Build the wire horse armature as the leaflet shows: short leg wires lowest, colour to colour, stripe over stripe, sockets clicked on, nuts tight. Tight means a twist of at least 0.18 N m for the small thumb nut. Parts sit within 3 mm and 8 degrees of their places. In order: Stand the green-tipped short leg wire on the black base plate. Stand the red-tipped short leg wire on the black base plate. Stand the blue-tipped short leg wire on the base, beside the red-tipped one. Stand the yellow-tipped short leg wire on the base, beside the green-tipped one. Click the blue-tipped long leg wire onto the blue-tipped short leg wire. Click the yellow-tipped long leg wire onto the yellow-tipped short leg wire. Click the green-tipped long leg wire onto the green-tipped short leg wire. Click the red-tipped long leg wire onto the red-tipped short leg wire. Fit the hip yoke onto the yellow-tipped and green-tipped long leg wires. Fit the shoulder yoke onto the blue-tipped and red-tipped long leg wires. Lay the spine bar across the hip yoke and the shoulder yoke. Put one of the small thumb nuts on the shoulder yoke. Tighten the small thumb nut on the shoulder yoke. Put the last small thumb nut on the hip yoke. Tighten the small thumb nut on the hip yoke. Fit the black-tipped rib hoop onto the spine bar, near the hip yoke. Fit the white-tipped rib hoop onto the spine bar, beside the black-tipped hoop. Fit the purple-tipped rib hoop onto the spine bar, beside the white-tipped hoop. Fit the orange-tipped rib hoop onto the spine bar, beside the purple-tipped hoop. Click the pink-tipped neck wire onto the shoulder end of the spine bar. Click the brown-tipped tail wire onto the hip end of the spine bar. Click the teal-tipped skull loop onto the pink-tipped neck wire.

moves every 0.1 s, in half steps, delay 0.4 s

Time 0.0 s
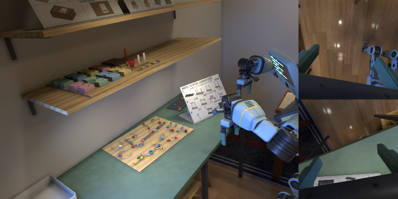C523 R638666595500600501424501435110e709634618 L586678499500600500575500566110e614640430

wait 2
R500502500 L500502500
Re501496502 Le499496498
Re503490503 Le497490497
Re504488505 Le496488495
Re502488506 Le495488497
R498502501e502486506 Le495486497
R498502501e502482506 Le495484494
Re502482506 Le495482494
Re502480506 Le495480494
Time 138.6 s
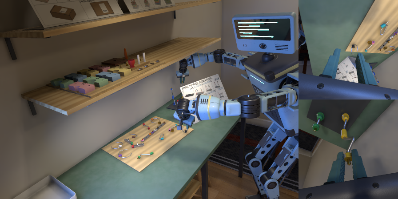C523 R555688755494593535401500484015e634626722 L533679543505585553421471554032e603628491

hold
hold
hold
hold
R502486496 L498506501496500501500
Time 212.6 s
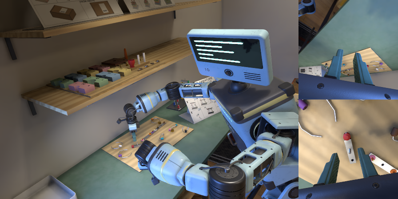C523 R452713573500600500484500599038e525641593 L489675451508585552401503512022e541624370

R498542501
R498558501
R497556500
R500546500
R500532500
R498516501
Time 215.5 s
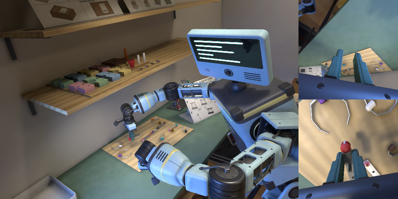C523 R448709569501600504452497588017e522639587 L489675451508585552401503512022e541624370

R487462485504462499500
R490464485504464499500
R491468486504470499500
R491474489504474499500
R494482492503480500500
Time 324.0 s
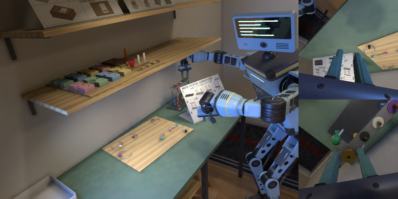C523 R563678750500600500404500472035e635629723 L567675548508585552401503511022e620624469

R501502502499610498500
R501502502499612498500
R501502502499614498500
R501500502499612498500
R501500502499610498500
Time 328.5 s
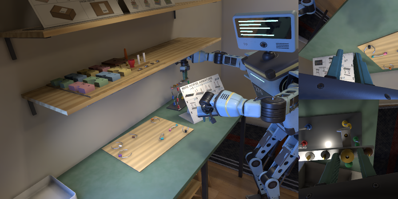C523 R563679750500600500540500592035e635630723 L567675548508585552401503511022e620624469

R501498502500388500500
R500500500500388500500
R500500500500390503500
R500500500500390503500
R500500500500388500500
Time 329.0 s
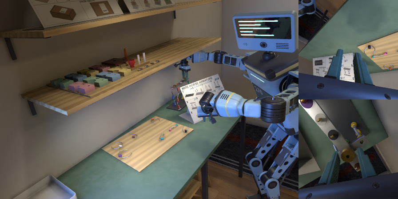C523 R563678750500600500441500581035e636630723 L567675548508585552401503511022e620624469

R500500500502396499500
R500500500500434500500
hold
R500500500500496500500
hold
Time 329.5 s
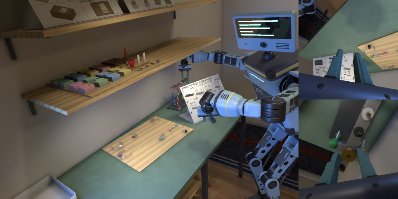C523 R563678750500600500400500492035e636630723 L567675549508585552401503511022e620624469

R500500500500508500465
R500500500500546500500
R500502500500588500500
R501502502500608500500
R501502502499612498500e497494500
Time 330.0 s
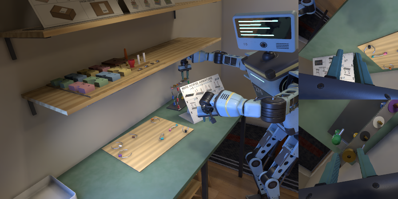C523 R563678750500600500404500473033e635630723 L567675548508585552401503511022e620624469

R501502502499612498500
R501500502500612500500
R501500502499612498500
R501500502499612498500
R501500502500612497500
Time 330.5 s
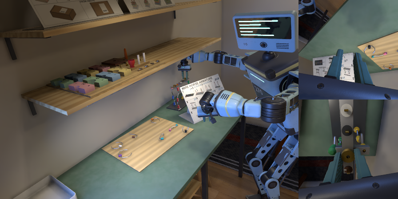C523 R563678750500600500416500553024e635630723 L567675548508585552401503511022e620624469

R501500502499612498500
R501500502499612498500
R501500502499612498500
R501500502499612498500
R501500502500612500500
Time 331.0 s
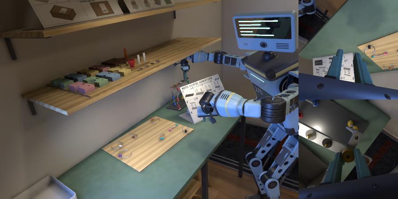C523 R563679750500600500503500600024e636630723 L567675548508585552401503511022e620624469

R501500502500610500500e500492503
R501500502499612498500
R501500502499612498500
R501500502499612498500
R503500503499612498500
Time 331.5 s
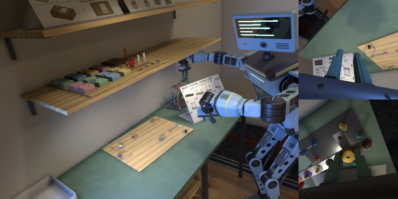C523 R563679750499600500587501549024e636631723 L567675548508585552401503511022e620624469

R503500503500610497500
R503500503500610497500
R503500503499612498500
R503500503499612498500
R504500502499606498500
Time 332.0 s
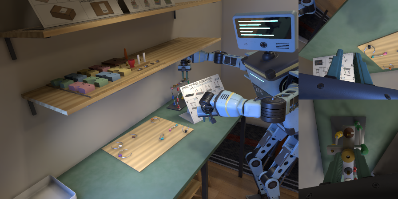C523 R563679750499600500587500450024e636630723 L567675548508585552401503511022e620624469

R504500502499566498500
R503500503499524498500
hold
hold
R500500500500500500500
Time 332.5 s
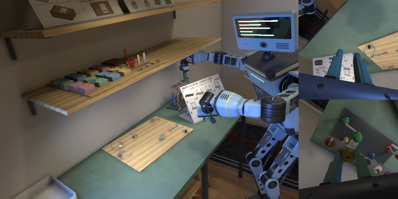C523 R563679750499600500507501400024e636631723 L567675548508585552401503511022e620624469

hold
R501500502
hold
R500500500
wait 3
R500500500500492500511
R501500502500456500500
R503500500500416500500
R503500500500396500500
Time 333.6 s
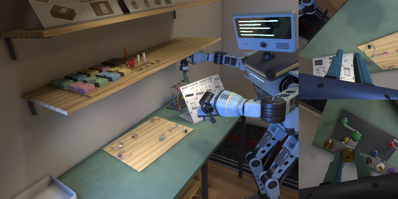C523 R563679750500600500503500400024e635631723 L567675548508585552401503511022e620624469

R500500500500390500500
R498500501500390500500
R500500500501390502500
R500500500501390502500
R500500500500390500500
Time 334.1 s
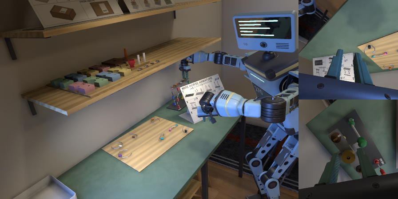C523 R563679750500600500560500420035e636631723 L567675549508585552401503511022e620624469

R500500500500388500500
R500500500501388502500
R500500500501390502500
R500500500500390500500e502492499
R500500500500388500500
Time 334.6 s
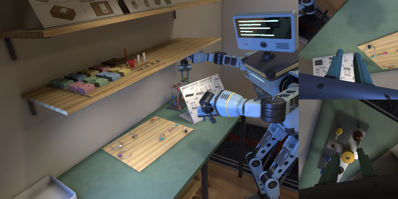C523 R563679750500600500599500510035e635631723 L567675548508585552401503511022e620624469

R500498500500388500500
R500500500500390500500
R500500500500390503500
R500500500500388503500
R500500500500390500500
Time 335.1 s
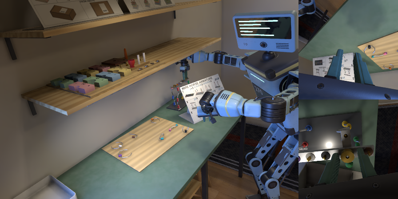C523 R563679750500600500542500591035e635630723 L567675548508585552401503511022e620624469

R500500500500390500500
R500500500500390500500
R500500500501388502500
R500500500501388502500
R500500500500388500500
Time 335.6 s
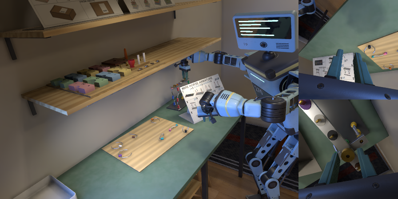C523 R563679750500600500444500583035e635631723 L567675549508585552401503511022e620624469

R500500500500396500500e497494500
R500500500500430500500
R500500500
R500502500500496500500
hold
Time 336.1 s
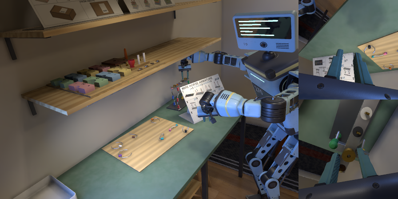C523 R563679750500600500400500495035e635631723 L567675549508585552401503511022e620624469

R500500500500506500465
R500500500500542500500
R500500500500584500500
R501500502499606498500
R501500502499610498500
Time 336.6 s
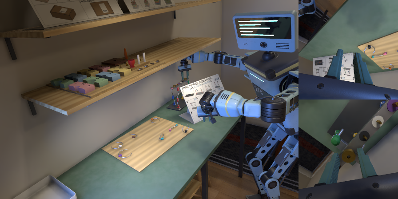C523 R563679750500600500403500474035e635630723 L567675548508585552401503511022e620624469

R500500500500610500500
R502500499500612500500
R500500500499612498500
R500500500499610498500
R500500500499612498500e500494500
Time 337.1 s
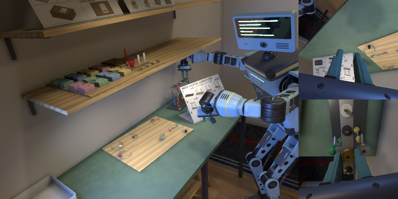C523 R563679750500600500415500553025e635631723 L567675548508585552401503511022e620624469

R501500502499612498500
R501500502499610498500
R501500502499612498500
R501500502499612498500
R501500502499612498500
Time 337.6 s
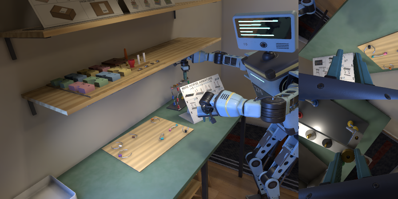C523 R563679750499600500502500600025e636631723 L567675548508585552401503511022e620624469

R501500502500610500500
R501500502500610500500
R501500502500610500500
R501500502499612498500
R501500502499612498500
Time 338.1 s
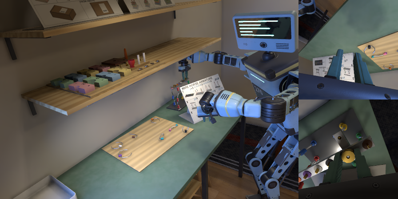C523 R563679750500600500587500550025e635631723 L567675548508585552401503511022e620624469

R501498502499612498500e502492499
R501498502500612500500
R501498502499612498500
R501498502499610498500
R503498500499606498500
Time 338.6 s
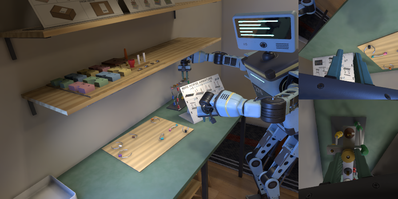C523 R563679750500600500588500452025e635632723 L567675548508585552401503511022e620624469

R503498500499570498500
R503498500499528498500
hold
hold
R501498502500454500510
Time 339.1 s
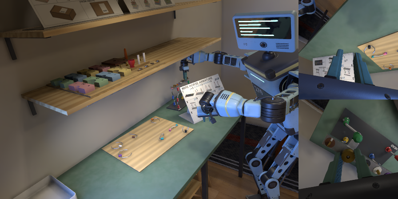C523 R563679750500600500509500400025e636631723 L567675548508585552401503511022e620624469

R501500502500408500500
R500500500500390500500
R499500498500388500500
R499500498500390500500
R500500500501388502500
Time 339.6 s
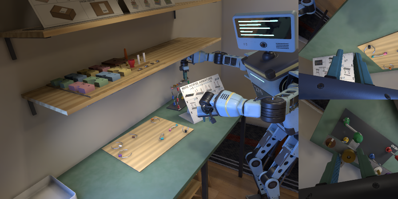C523 R563679750500600500525500403035e636631723 L567675549508585552401503511022e620624469

R500500500501388502500
R500500500500390500500
R500500500500390500500
R500500500501390502500e507492502
R500500500501390502500
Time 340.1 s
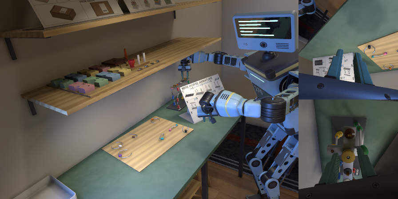C523 R563679750500600500596500471035e635631723 L567675548508585552401503511022e620624469

R500500500500388500500
R500500500500388500500
R500500500500388500500
R500500500501390502500
R500500500500390503500
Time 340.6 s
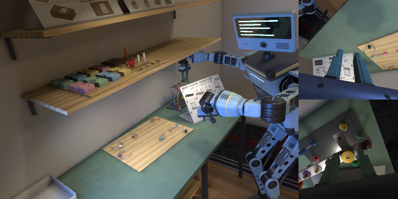C523 R563679750500600500574500567035e636630723 L567675548508585552401503511022e620624469

R500500500500390500500
R500500500500390500500
R500500500500390500500
R500500500500390500500
R500500500500388500500
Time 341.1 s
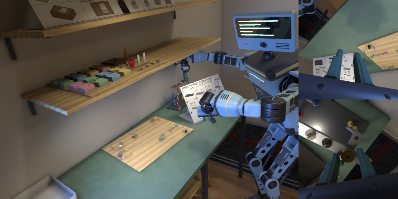C523 R563679750500600500481500598035e636631723 L567675548508585552401503511022e620624469

R500500500501388502500
R500500500501388502500e507492502
R500500500500398500500
R500500500500434500500
hold
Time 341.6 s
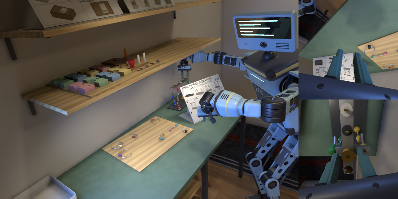C523 R563679750500600500406500534035e635631723 L567675548508585552401503511022e620624469

hold
hold
R500498500499546498465
R500500500499590498500
R500500500500608500500
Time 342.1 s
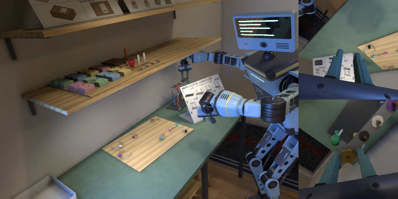C523 R563679750500600500403500475035e636630723 L567675548508585552401503511022e620624469

R501500502500612500500
R501500502500612500500
R500500500500612500500
R500500500500612500500
R500500500499610498500
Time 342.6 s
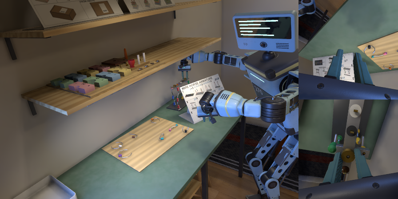C523 R563679750500600500407500537025e635630723 L567675548508585552401503511022e620624469

R500500500499610498500
R500500500499610498500
R501500502499610498500e500496500
R501500502499612498500
R501500502500612500500
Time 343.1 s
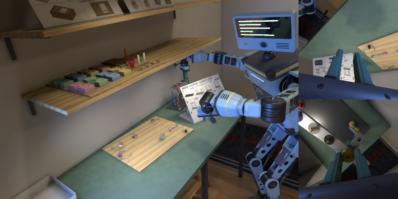C523 R563679750500600500484500599025e635631723 L567675548508585552401503511022e620624469

R501500502500610500500
R501500502499610498500
R501500502499612498500
R501500502500612500500
R501500502500610500500
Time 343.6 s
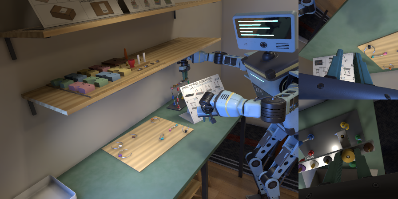C523 R563679750500600500576500565025e636631723 L567675548508585552401503511022e620624469

R501500502499610498500e502496499
R501500502499610498500
R501500502499610498500
R501500502500610497500
R501500502500610497500
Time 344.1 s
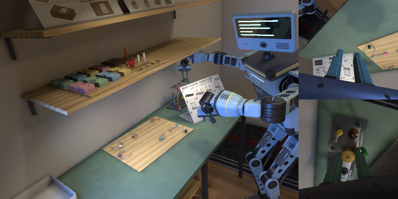C523 R563679750499600500598501478025e636632723 L567675548508585552401503511022e620624469

R503500500499604498500
R503500500499566498500
R503500500499524498500
hold
R503500500500500500500
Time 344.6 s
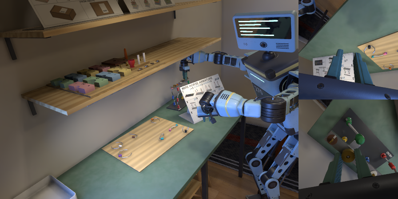C523 R563679750500600501523501403025e635631723 L567675548508585552401503511022e620624469

hold
hold
R501500502499454498510
R501500502500408500500
R500500500500390500500
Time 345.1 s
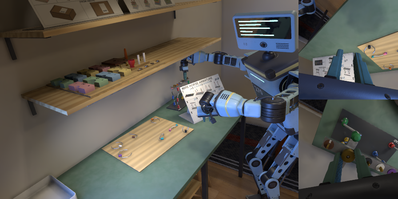C523 R563679750500600501503501400025e635632723 L567675548508585552401503511022e620624469

R500500500500390500500e500494500
R499500498500390500500
R500500500501390502500
R500500500501390502500
R500500500500390500500
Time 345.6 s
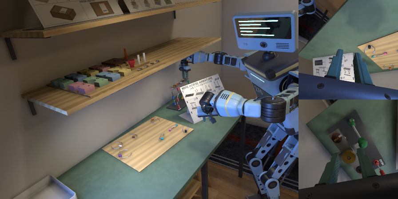C523 R563679750500600500561500421035e635632723 L567675549508585552401503511022e620624469

R500500500500390500500
R500500500500390500500
R500500500500390500500
R500500500500390500500
R500500500500390503500
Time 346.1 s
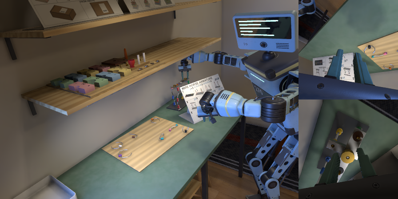C523 R563679750500600500599500511035e636631723 L567675549508585552401503511022e620624469

R500500500500392503500e503492503
R500500500500392500500
R500498500500390500500
R500500500500388500500
R500500500501392502500
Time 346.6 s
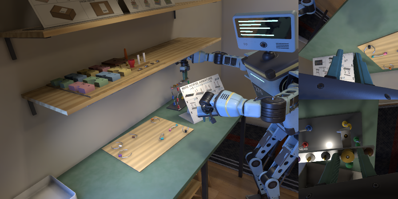C523 R563679750500600500551500586035e636631723 L567675548508585552401503511022e620624469

R500500500501390502500
R500500500500390500500
R500500500500390500500
R500500500500392500500
R500500500500390500500
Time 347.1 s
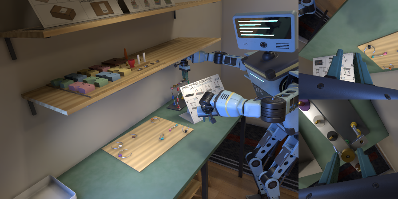C523 R563679750500600500446500584035e635631723 L567675549508585552401503511022e620624469

R500500500500390500500
R500500500498390501500
R500500500498392501500
R500500500501390502500e504492502
R500500500501398502500
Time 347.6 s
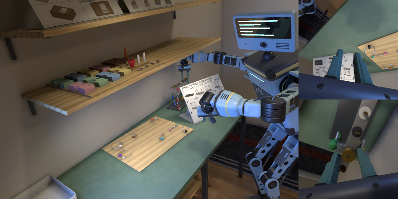C523 R563679750501600500400501498035e635631723 L567675548508585552401503511022e620624469

R500500500500436500500
R500502500500476500500
R500500500500496500500
hold
R500500500500508500465
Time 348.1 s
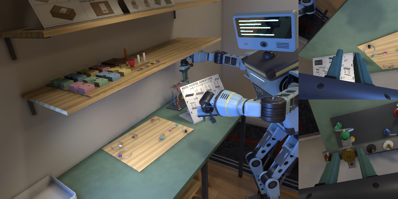C523 R563679750500600500439500420035e636630723 L567675549508585552401503511022e620623469

R500500500500546500500
R500500500500588500500
R501500502499608498500
R501500502499610498500
R500500503500612497500
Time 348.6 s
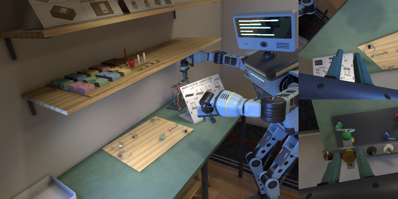C523 R563679750500600500443500418025e636630723 L567675548508585552401503511022e620623469

R501500502502614499500
R501500502500612500500
R501500502500612500500
R501500502499612498500
R501500502499612498500
